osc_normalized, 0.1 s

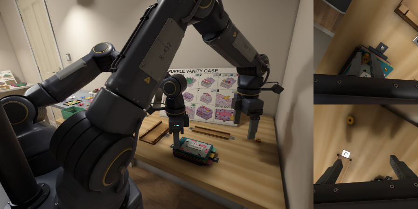R 512 -410 85, 0 0 -100, -87 -50 0, 100. L 364 -208 41, 0 0 -100, 87 49 1, 17. Base. Camera -58 -430 369, 77 54 -33, 55 -83 -7

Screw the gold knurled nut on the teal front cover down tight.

[0.000, 0.000, 0.000, 0.000, 0.000, 0.000, -0.83, -0.001, 0.000, 0.000, 0.002, -0.015, -0.063, 0.80, 0.000, 0.000, 0.000]
